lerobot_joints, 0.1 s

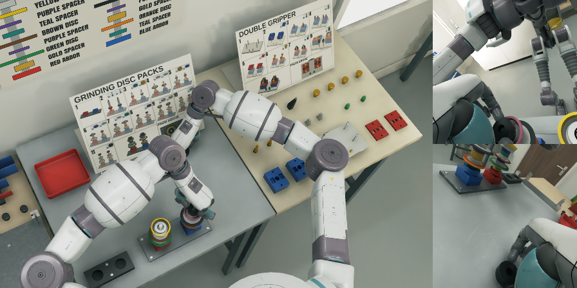R joints 123 40 -86 75 124 -82 -77, 811 -170 3, 0 1 -100, -34 94 1, 28, tips 24 24 133, 24 92 135, 8 54 92. L joints 130 26 -77 103 132 -90 -69, 559 -61 150, 0 -2 -100, 87 49 -1, 17, tips 25 -32 133, 26 -83 135, 9 -56 79. Torso joints 281. Base. Camera 86 334 1676, 36 -33 -87, -50 -86 11
{"right_j1.pos": 123.4, "right_j2.pos": 40.3, "right_j3.pos": -85.8, "right_j4.pos": 75.0, "right_j5.pos": 123.5, "right_j6.pos": -82.4, "right_j7.pos": -77.2, "right_grip.pos": 24, "right_thumb_x.pos": 24.1, "right_thumb_y.pos": 24.2, "right_thumb_z.pos": 133.0, "right_index_x.pos": 24.5, "right_index_y.pos": 91.7, "right_index_z.pos": 135.4, "right_middle_x.pos": 8.4, "right_middle_y.pos": 53.9, "right_middle_z.pos": 92.4, "left_j1.pos": 129.6, "left_j2.pos": 26.3, "left_j3.pos": -76.8, "left_j4.pos": 102.5, "left_j5.pos": 131.8, "left_j6.pos": -90.1, "left_j7.pos": -69.2, "left_grip.pos": 14, "left_thumb_x.pos": 24.6, "left_thumb_y.pos": -32.4, "left_thumb_z.pos": 133.1, "left_index_x.pos": 25.5, "left_index_y.pos": -83.3, "left_index_z.pos": 135.2, "left_middle_x.pos": 8.9, "left_middle_y.pos": -56.1, "left_middle_z.pos": 78.9, "t1.pos": 281.3, "forward.pos": 0.0, "left.pos": 0.0, "turn_left.pos": 0.0}

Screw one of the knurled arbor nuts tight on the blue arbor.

{"right_j1.pos": 123.5, "right_j2.pos": 40.4, "right_j3.pos": -85.7, "right_j4.pos": 75.2, "right_j5.pos": 123.6, "right_j6.pos": -82.5, "right_j7.pos": -77.1, "right_grip.pos": 24, "right_thumb_x.pos": 24.1, "right_thumb_y.pos": 24.1, "right_thumb_z.pos": 132.9, "right_index_x.pos": 24.5, "right_index_y.pos": 91.7, "right_index_z.pos": 135.3, "right_middle_x.pos": 8.4, "right_middle_y.pos": 54.1, "right_middle_z.pos": 92.0, "left_j1.pos": 130.5, "left_j2.pos": 18.9, "left_j3.pos": -77.6, "left_j4.pos": 97.7, "left_j5.pos": 134.1, "left_j6.pos": -106.4, "left_j7.pos": -90.2, "left_grip.pos": 1, "left_thumb_x.pos": 25.7, "left_thumb_y.pos": -48.1, "left_thumb_z.pos": 127.2, "left_index_x.pos": 28.7, "left_index_y.pos": -65.8, "left_index_z.pos": 127.4, "left_middle_x.pos": 8.9, "left_middle_y.pos": -56.2, "left_middle_z.pos": 78.9, "t1.pos": 279.9, "forward.pos": 0.0, "left.pos": 0.0, "turn_left.pos": 0.0}
